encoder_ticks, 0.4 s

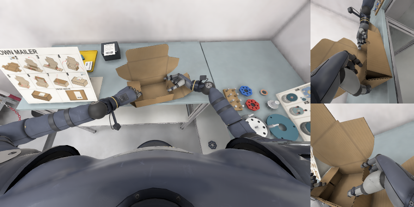R joints 10 33 -23 91 106 -43 -2, 497 -96 915, -16 93 -33, 98 19 5, 51, tips 25 1 127, 20 90 128, 6 45 65, -10 42 57, -22 42 52. L joints 30 60 -73 130 -6 -28 26, 418 101 918, 58 -13 -80, -29 89 -35, 37, tips 14 -10 125, 14 -81 125, 6 -43 75, -10 -40 66, -22 -39 60. Torso joints 760. Base. Head -2 64. Camera 106 -1 1451, 44 -2 -90, -4 -100 0
2159,2419,1788,3085,3250,1559,2028,51,25,1,127,20,90,128,6,45,65,-10,42,57,-22,42,52,2392,2733,1221,3526,1984,1728,2348,37,14,-10,125,14,-81,125,6,-43,75,-10,-40,66,-22,-39,60,760,0,0,2048,2021,2777

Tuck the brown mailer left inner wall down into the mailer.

2160,2413,1782,3064,3248,1552,2021,53,15,0,126,15,92,127,7,44,65,-10,42,57,-22,42,52,2504,2706,1140,3506,2130,1693,2265,0,18,-53,113,20,-41,113,6,-43,72,-10,-40,63,-21,-39,57,759,0,0,2048,2021,2777
